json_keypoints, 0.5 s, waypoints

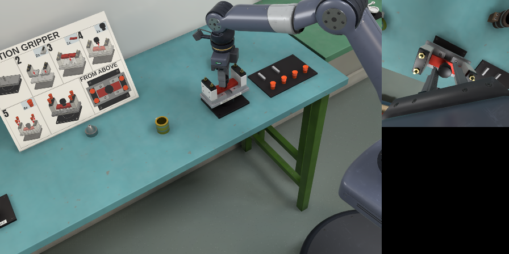R 606 189 101, 0 0 -100, 57 -82 0, 38. Base. Camera -203 880 1030, 57 -38 -73, -63 -77 -9
{"arm": {"points": [605.6, 189.3, 221.3, 589.0, 213.3, 101.3, 622.3, 165.5, 101.3]}, "base": [0.0, 0.0, 0.000]}

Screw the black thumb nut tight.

{"arm": {"points": [605.3, 190.2, 221.3, 576.8, 196.9, 101.3, 633.4, 182.8, 101.2]}, "base": [-0.1, -0.1, 0.000]}
